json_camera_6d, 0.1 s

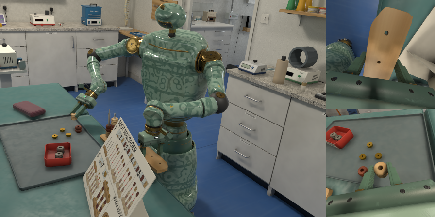R -475 30 1674, -54 74 -40, -80 -30 52, 32. L -50 205 1291, -8 93 37, -83 14 -54, 68. Base. Camera 1463, 8 -92 -37
{"right": {"position": [-0.475, 0.030, 1.674], "rotation": [-0.266, -0.601, -0.754, -0.796, -0.304, 0.523], "gripper": 0.032}, "left": {"position": [-0.050, 0.205, 1.291], "rotation": [0.553, 0.351, -0.755, -0.829, 0.143, -0.540], "gripper": 0.068}, "base": [0.000, 0.000, 0.000]}

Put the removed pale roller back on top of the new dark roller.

{"right": {"position": [-0.435, 0.016, 1.641], "rotation": [-0.306, -0.596, -0.743, -0.758, -0.319, 0.568], "gripper": 0.027}, "left": {"position": [-0.050, 0.205, 1.290], "rotation": [0.553, 0.352, -0.755, -0.829, 0.143, -0.541], "gripper": 0.063}, "base": [0.000, 0.000, 0.000]}
